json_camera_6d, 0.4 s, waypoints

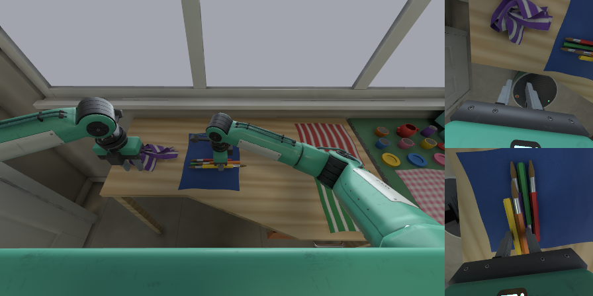R -6 64 719, 1 61 79, -2 -79 61, 30. L -283 60 566, 0 62 79, 100 0 0, 30. Base. Head 0 52. Camera 1395, 0 -61 -79
{"right": {"position": [-0.006, 0.064, 0.719], "rotation": [-1.000, 0.026, -0.002, -0.022, -0.790, 0.612], "gripper": 0.030}, "left": {"position": [-0.283, 0.060, 0.566], "rotation": [-0.004, -0.787, 0.616, 1.000, -0.005, 0.001], "gripper": 0.030}, "base": [0.000, 0.000, 0.000], "head": [-0.002, 0.907]}

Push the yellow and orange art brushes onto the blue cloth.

{"right": {"position": [-0.039, 0.049, 0.731], "rotation": [-1.000, 0.022, 0.000, -0.018, -0.794, 0.608], "gripper": 0.026}, "left": {"position": [-0.282, 0.060, 0.566], "rotation": [-0.003, -0.788, 0.615, 1.000, -0.005, -0.001], "gripper": 0.030}, "base": [0.000, 0.000, 0.000], "head": [-0.002, 0.907]}
